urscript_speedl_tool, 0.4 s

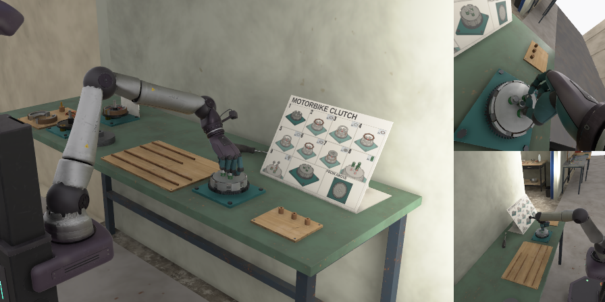R 13 725 1672, -1 100 0, 65 1 -76, 3, tips 17 34 105, 19 59 108, 7 45 62, -10 42 56, -22 42 51. Base. Camera 787, 0 36 93, 100 0 0

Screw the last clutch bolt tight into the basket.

speedl(in_tool([0.002, 0.002, 0.002, 0.02, 0.00, -1.80]), a=5)
rq_move(245)
set_thumb([0.000, -0.001, 0.003])
set_index([0.000, 0.004, -0.002])
set_middle([0.000, 0.000, 0.003])
set_ring([0.000, 0.000, 0.000])
set_little([0.000, 0.000, 0.000])
set_base([0.000, 0.000, 0.000])
